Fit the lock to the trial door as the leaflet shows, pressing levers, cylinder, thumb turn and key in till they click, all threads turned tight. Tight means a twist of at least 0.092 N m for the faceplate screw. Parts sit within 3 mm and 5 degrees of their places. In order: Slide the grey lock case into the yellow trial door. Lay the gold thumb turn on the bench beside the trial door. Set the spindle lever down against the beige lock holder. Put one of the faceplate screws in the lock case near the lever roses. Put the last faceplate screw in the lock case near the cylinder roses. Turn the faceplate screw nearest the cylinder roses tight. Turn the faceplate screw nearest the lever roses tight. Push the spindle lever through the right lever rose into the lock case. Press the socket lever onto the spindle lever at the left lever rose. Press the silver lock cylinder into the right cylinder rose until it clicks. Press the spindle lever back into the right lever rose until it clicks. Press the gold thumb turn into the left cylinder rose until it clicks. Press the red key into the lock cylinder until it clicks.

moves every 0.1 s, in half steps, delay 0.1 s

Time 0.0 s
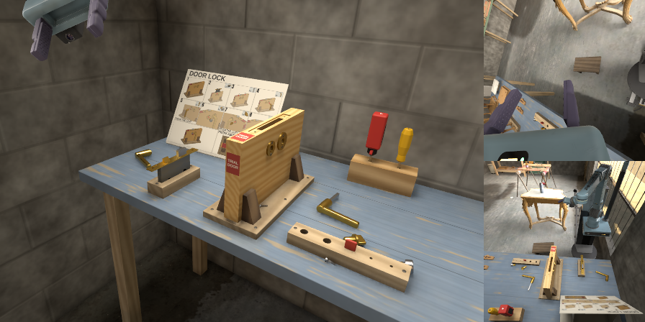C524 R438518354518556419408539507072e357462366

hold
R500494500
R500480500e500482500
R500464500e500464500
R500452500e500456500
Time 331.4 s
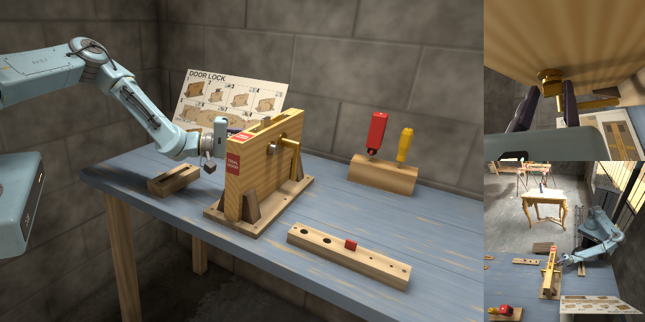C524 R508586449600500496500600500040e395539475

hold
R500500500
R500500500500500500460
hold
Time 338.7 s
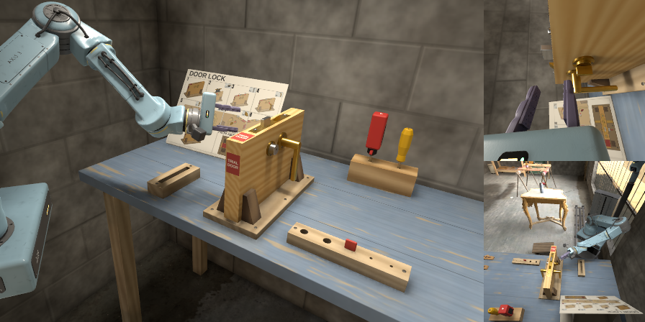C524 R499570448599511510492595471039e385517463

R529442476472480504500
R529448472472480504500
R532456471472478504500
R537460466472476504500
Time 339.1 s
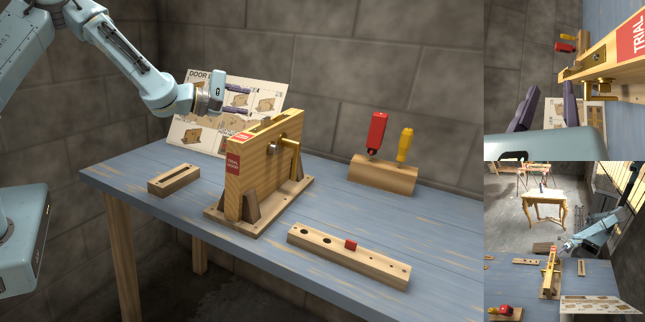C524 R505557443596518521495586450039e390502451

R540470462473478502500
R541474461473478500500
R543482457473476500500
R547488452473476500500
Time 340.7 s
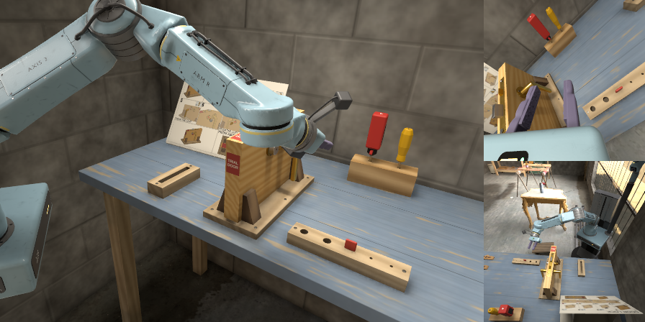C524 R548567400566543561557525421039e450519406

R544580453484474490500
R542582455484474490500
R541584461486474490500
R536590462486476490500
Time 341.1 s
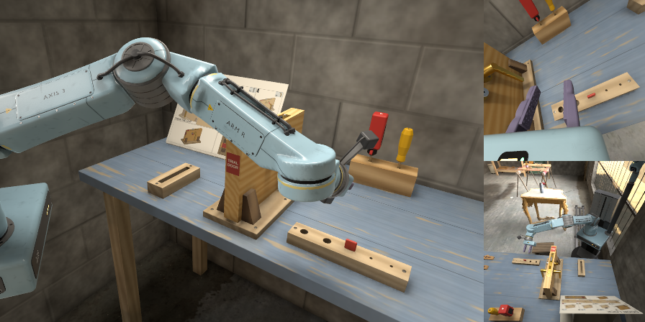C524 R558585390556547568573511433039e462539390

R531588466488478491500
R528582472490480491500
R519556480494486492500
hold
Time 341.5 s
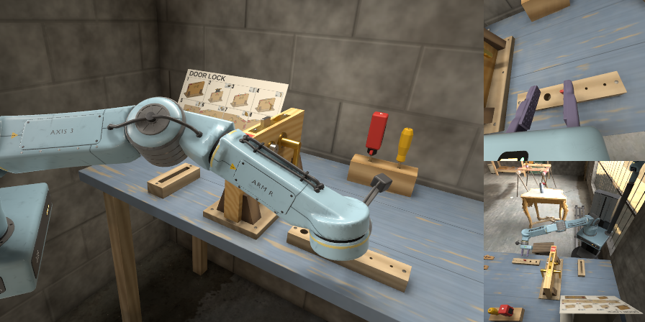C524 R564604384547550573584502445039e467559376

R500500500
hold
hold
R501512506500500502500
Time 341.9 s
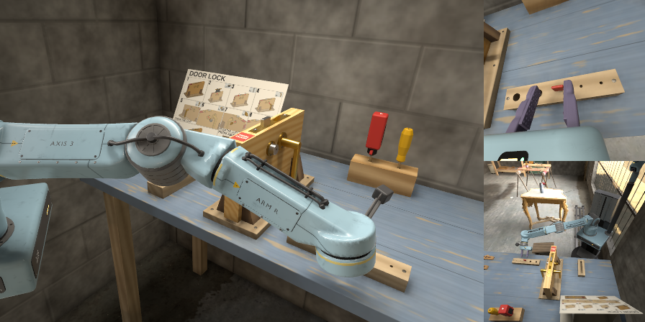C524 R564605383547549573584500446039e467559375

R501528513498500501500
R502540515498500501500
R504540516
R507534512
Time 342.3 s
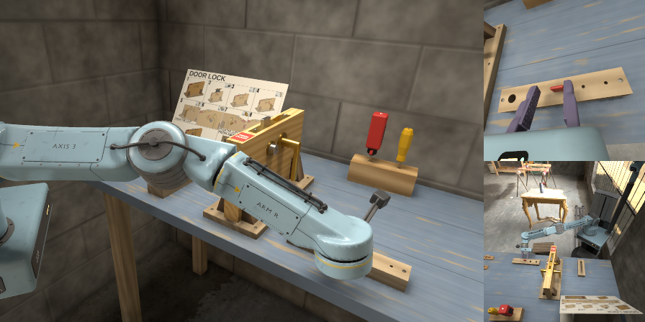C524 R564610386546551573584500446039e467563376

R506524508
R503514505
R499504504
R497500503
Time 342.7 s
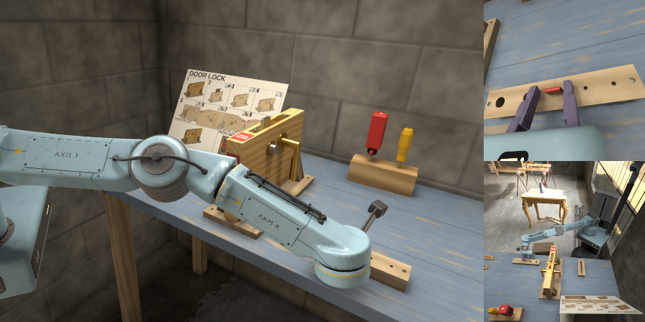C524 R566616388546551573584501446039e467568376

hold
hold
R500500500500500500461
hold
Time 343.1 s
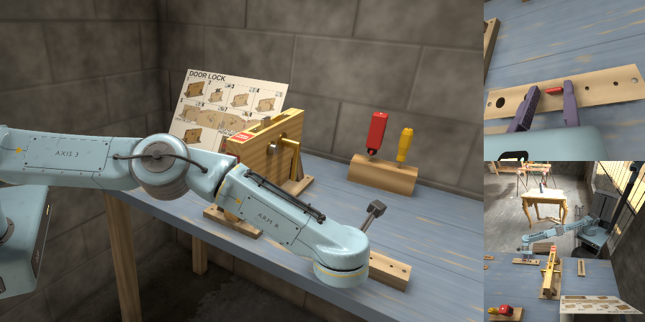C524 R565616388546551573584501446039e467567376

hold
hold
hold
hold
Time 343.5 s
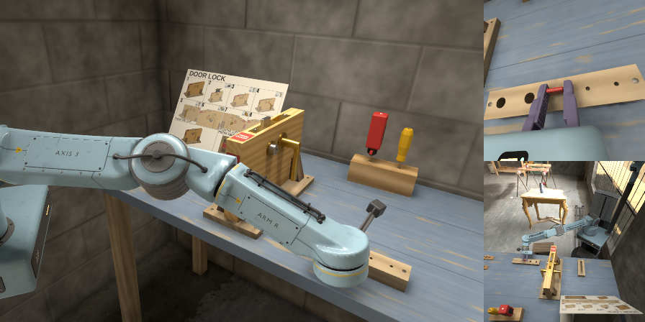C524 R565616388546551573584501446023e467567376

hold
hold
R500462498
R500430498
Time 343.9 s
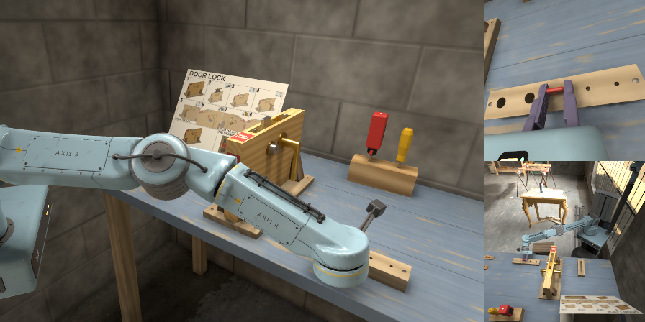C524 R565615388546551573584501446023e467567376

R500438500
hold
hold
hold
